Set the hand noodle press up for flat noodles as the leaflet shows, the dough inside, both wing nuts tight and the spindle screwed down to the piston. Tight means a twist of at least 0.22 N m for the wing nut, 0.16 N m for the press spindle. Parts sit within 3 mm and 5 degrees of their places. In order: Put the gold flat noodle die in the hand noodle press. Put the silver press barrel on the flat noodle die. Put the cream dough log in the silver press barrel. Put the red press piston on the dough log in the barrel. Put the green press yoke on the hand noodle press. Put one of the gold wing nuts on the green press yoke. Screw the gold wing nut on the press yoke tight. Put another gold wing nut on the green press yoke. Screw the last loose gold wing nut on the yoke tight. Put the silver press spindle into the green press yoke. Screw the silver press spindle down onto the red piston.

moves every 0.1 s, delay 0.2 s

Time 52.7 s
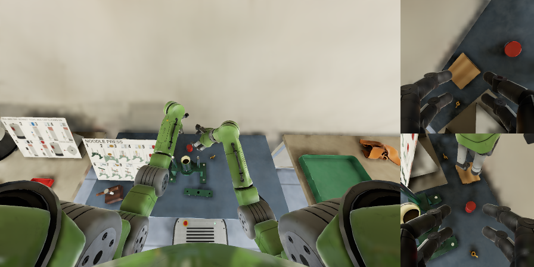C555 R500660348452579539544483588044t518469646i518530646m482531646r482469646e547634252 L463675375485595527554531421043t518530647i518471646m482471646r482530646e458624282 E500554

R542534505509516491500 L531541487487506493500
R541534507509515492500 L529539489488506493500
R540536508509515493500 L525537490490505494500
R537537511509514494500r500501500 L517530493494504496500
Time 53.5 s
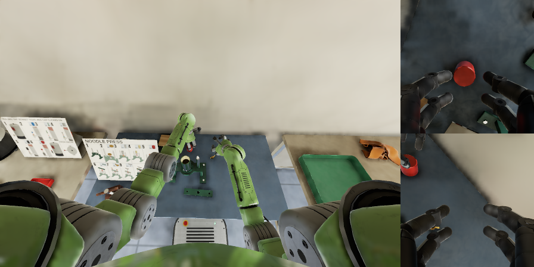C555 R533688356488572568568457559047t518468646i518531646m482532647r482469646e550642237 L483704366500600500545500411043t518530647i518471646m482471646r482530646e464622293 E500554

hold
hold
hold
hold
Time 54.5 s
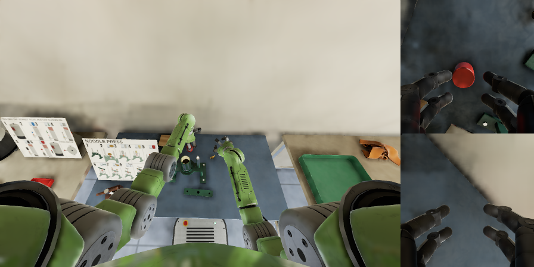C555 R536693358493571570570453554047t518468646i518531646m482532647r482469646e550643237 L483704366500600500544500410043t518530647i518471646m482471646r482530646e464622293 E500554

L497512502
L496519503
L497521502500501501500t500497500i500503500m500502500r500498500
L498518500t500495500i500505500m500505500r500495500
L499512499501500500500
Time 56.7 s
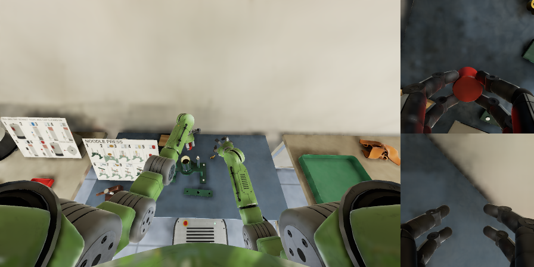C555 R536693358493571570570453554047t518468646i518531646m482532647r482469646e550643237 L482700364500600500536500407022t519519646i518481646m482482646r482519646e463625290 E500554

L498452473499515500500m500522490
L498454470499514500500
L499457467498513500500
L499460464498512501500
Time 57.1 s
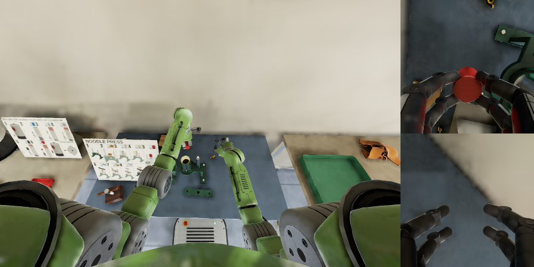C555 R536693358493571570570453554047t518468646i518531646m482532647r482469646e550644237 L481681355500600501516501401021t519519646i518481646m482482646r482518646e461624279 E500554

L500466460498513501500
L501473457498513500500
L503484458498513500500
L503495462499511500500
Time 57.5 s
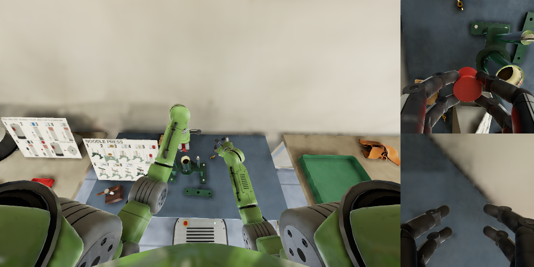C555 R536693358493571570570453554047t518468646i518531646m482532647r482469646e550644238 L480664340500600501498501400021t519519646i518481646m482482646r482518646e459620268 E500554

L503503473499508500500
L502506484
L501504494498502500500
hold
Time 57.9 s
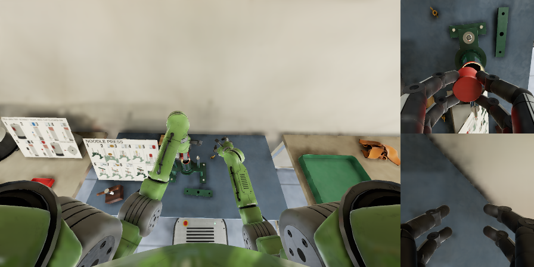C555 R536693359493571571570453554047t518468646i518531646m482532647r482469646e550644238 L481661326500600501483501402021t519519646i518481646m482482646r482518646e456619256 E500554

hold
L500500498
hold
L500501498
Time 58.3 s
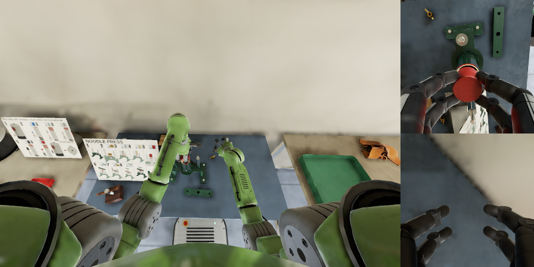C555 R536693358493571570570453554047t518468646i518531646m482532647r482469646e550644238 L481662325500600499481499402021t519519646i518481646m482482646r482518646e456619255 E500554

L500503498501500500500
L500504499t499484493i501523490m501522491r501479491e500507498
L500504499e500507499
L500504499
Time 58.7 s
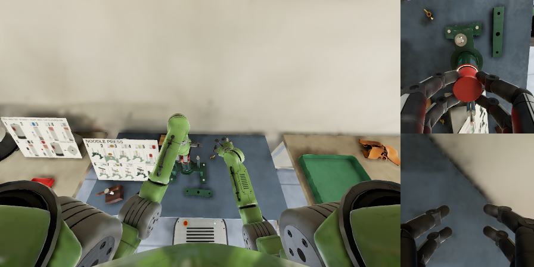C555 R536693359493571570570453554047t518468646i518531646m482532647r482469646e550644238 L481663324500600500481500402021t519519646i518481646m482482646r482518646e456620255 E500554

L499505499
L499505499
L500505499
L500505499i501524490m501522491r501479491
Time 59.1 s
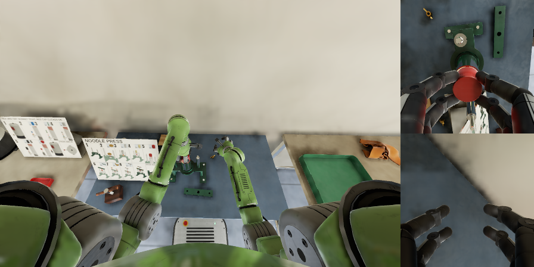C555 R536692359493571571570453554047t518468646i518531646m482532647r482469646e550643238 L481664324500600500481500402021t519519646i518481646m482482646r482518646e456621254 E500554

L500505499
R500499499 L500505499i501524489m501522491r501479491
L501504499i501524489m501522491r501479491
L500504499i501524489m501522491r501479491
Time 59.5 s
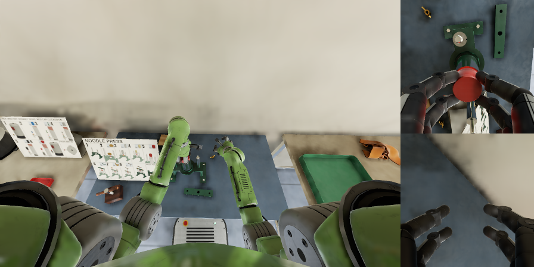C555 R536692359493571570570453554047t518468646i518531646m482532647r482469646e550643238 L481666324500600500481500402021t519519646i518481646m482482646r482518645e456622254 E500554

L500505499i501523490m501522491r501479491
L500504499i501523490m501522491r501479491
L501503499i501524490m501522491r501479491
Li501524490m501522491r501479491
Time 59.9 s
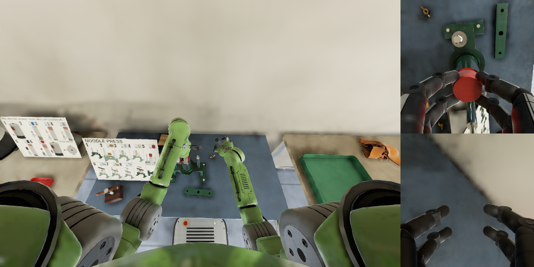C555 R536692358493571570570453554047t518468646i518531646m482532647r482469646e550643238 L481668324500600500481500402021t519519646i518481646m482482646r482518645e455623254 E500554

Li502524489m502522491r502479491
Li502524489m502522491r502479491
Li502523489m502522491r502479491
Li502523490m502522491r502479491
Li502523490m502522491r502479491
Li502523490m502522491r502479491
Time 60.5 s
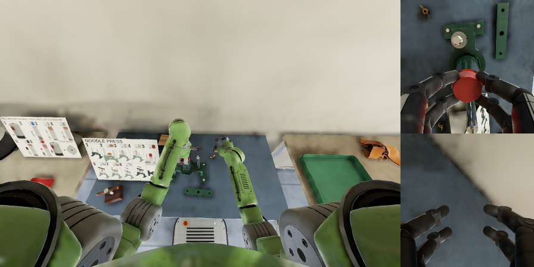C555 R536692358493571570570453554047t518468646i518531646m482532647r482469646e550643238 L481669324500600500481500402023t519519646i518480646m482481646r482519646e455624254 E500554

Li502523490m502522491r502479491
Li502523490m502522491r502479491
Li502523490m502522491r502479491
Li502523490m502522491r502479491
Li502523490m502522491r502479491
Lt499492497i501512496m501511496r501489496
Lt500499500i500501500m500501500r500499500
Lt500501500i500499500m500499500r500501500
Lt500501500i500499500m500499500r500501500
Lt500502500i500499500m500498500r500502500
Lt500502500i500498500m500498500r500502500
Lt500508500i500492500m500492500r500508500
Lt499508500i500491500m500491500r500509500
Lt499505500i500494500m500493500
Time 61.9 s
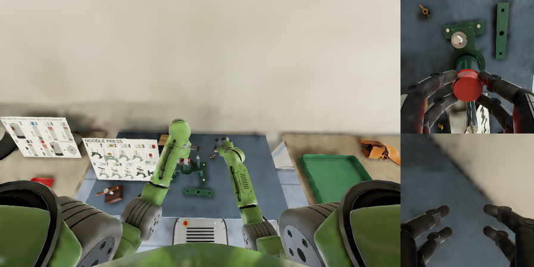C555 R536692358493571570570453554047t518468646i518531646m482532647r482469646e550643238 L481669324500600500481500402028t519522646i518478646m482479646r482522646e455624254 E500554

Li500498500m500497500r500502500
hold
hold
R496494491497498498500 L500493499
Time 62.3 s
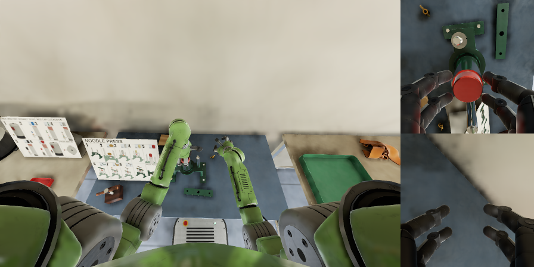C555 R536692358493571570570453554047t518468646i518531646m482532647r482469646e550643238 L481669324500600500481500402042t518529646i518471646m482471646r482530646e455624254 E500554

R491488482494496495500 L500484499
R486481472491494493500 L497476499501499501500
R483477464488492492500 L492472500501498502500
R481474460486491492500 L483472503502494503500
R480475458485490492500 L473474506504491505500t500498500i500503500m500502500r500498500
